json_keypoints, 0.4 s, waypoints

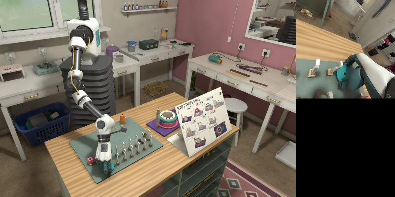R 275 -729 823, 0 0 -100, 18 -98 0, 51, tips 15 12 124, 24 79 125, 7 79 125, -10 40 62, -21 40 55. Base. Camera 508 -1457 1672, -4 86 -51, 100 6 2
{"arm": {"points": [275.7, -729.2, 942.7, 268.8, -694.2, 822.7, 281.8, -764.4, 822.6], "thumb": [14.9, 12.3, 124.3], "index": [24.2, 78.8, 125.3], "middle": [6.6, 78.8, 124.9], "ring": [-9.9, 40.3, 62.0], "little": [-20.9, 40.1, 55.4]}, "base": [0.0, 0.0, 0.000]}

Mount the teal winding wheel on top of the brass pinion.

{"arm": {"points": [275.6, -730.4, 959.1, 270.1, -702.5, 839.1, 280.4, -758.4, 839.1], "thumb": [16.1, 34.2, 120.4], "index": [22.3, 67.4, 124.2], "middle": [6.5, 67.1, 121.9], "ring": [-9.8, 41.2, 57.8], "little": [-20.9, 40.2, 53.1]}}
